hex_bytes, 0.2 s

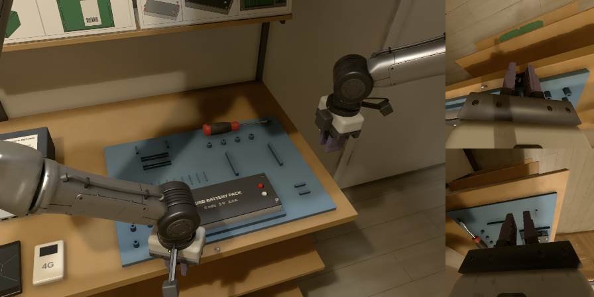R 271 565 616, 0 100 0, 32 0 -95, 16. L -57 675 368, 0 100 0, -98 0 20, 17. Base. Camera 688, 3 69 72, 100 -4 0

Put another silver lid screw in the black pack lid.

800800800800800800D487FC7FF804800800800FFF800800800
